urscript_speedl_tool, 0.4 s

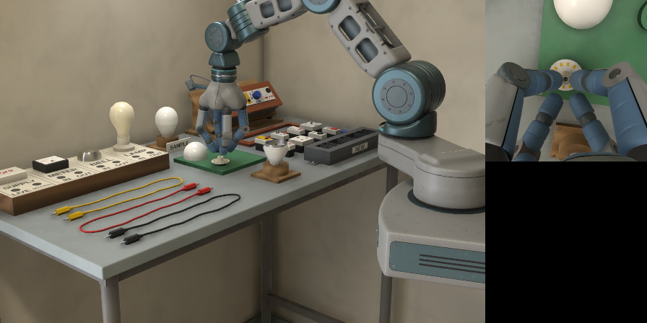R -54 459 1638, -5 100 3, 98 4 22, 18, tips 0 -19 158, 19 0 157, 0 18 157, -19 0 157. Camera 1368, 0 29 96, 100 1 0

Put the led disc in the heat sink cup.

speedl(in_tool([0.005, -0.005, 0.045, -0.07, -0.09, 0.00]), a=5)
rq_move(226)
set_thumb([0.000, 0.000, 0.000])
set_index([0.000, 0.000, 0.000])
set_middle([0.000, 0.000, 0.000])
set_ring([0.000, 0.000, 0.000])
